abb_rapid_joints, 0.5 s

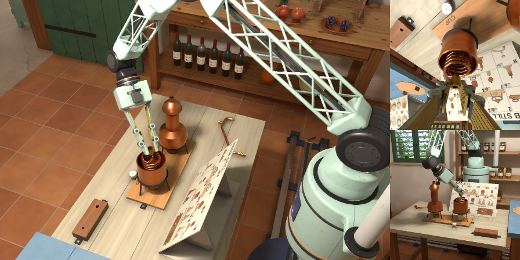R joints 10 55 91 24 74 18, 701 19 255, -51 48 -71, -68 -73 0, 23. Torso joints 220. Camera 281 789 1195, 22 -68 -70, -94 -33 3
MoveAbsJ [9.7,55.1,91.4,23.8,74.3,18.4], vmax, fine, tool0;
g_MoveTo 23.0;
Set_torso [219.6];

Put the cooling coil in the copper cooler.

MoveAbsJ [9.7,55.3,91.3,23.6,74.1,18.3], vmax, fine, tool0;
g_MoveTo 13.6;
